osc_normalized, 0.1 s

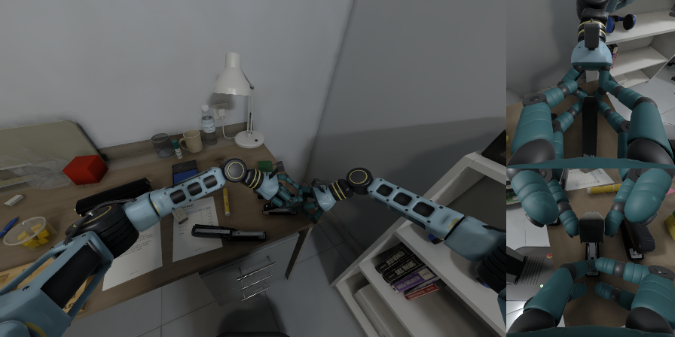R 494 -151 30, -1 79 -62, 100 2 0, 0, tips 1 1 132, 19 13 105, -19 13 106, -19 -12 106. L 495 -131 103, 2 -85 -52, -100 -2 0, 36, tips 19 26 131, 19 -26 131, -19 -18 133, -19 17 133. Base. Head 0 42. Camera 138 -1 543, 74 0 -67, 0 -100 0

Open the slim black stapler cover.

[0.000, 0.000, 0.000, 0.000, 0.000, 0.000, 1.00, 0.000, 0.000, 0.000, 0.000, 0.000, 0.000, 0.000, 0.000, 0.000, 0.000, 0.000, 0.000, 0.000, 0.019, 0.032, 0.014, 0.001, 0.000, 0.35, 0.000, 0.000, 0.000, 0.000, 0.000, 0.000, 0.000, 0.000, 0.000, 0.000, 0.000, 0.000, 0.000, 0.000, 0.000, 0.000, 0.000]
